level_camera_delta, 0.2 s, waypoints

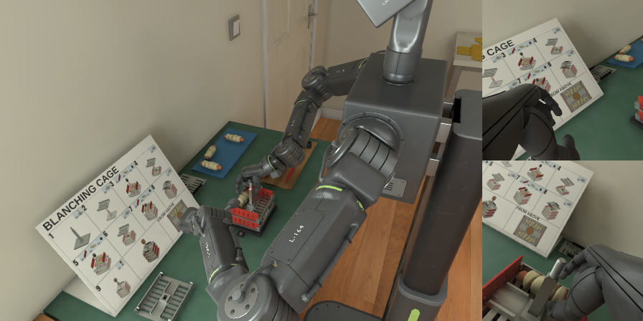R -29 774 878, -29 94 -21, -89 -18 43, 23, tips 12 14 104, 12 62 106, 6 36 56, -8 35 50, -18 34 45. L -143 723 690, 10 93 36, 80 14 -59, 19, tips 14 -18 91, 14 -61 92, 5 -37 62, -8 -34 55, -18 -33 50. Base. Camera 855, -3 59 81, 100 5 0

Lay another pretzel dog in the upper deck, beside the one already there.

R496477515499512497499t500501501i500501500m500500504r500499504l501498502 L500500500500500500500t500500500i500500500m500500500r500500500l500500500 B500500500
